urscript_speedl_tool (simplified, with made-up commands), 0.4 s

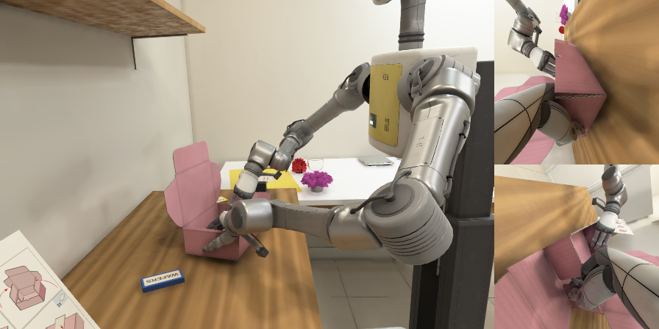R -62 452 1097, -49 87 6, -14 -1 -99, 0, tips 17 41 133, 24 54 134, 6 53 134, -11 51 130. L -127 447 871, -74 65 17, -19 4 -98, 4, tips 17 -41 133, 24 -60 134, 6 -63 134, -12 -66 131. Base. Camera 489, -1 25 97, 100 5 0

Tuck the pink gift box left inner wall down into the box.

right: speedl(in_tool([0.000, 0.000, 0.000, 0.00, 0.00, 0.00]), a=5)
right: rq_move(254)
right: set_thumb([0.000, 0.002, 0.000])
right: set_index([0.000, 0.000, 0.000])
right: set_middle([0.000, 0.000, 0.000])
right: set_ring([0.000, 0.000, 0.000])
left: speedl(in_tool([0.027, 0.000, 0.023, -0.03, -0.13, 0.06]), a=5)
left: rq_move(254)
left: set_thumb([-0.007, 0.043, 0.029])
left: set_index([0.002, -0.026, 0.011])
left: set_middle([0.002, -0.013, 0.006])
left: set_ring([0.000, -0.004, 0.002])
set_base([0.000, 0.000, 0.000])
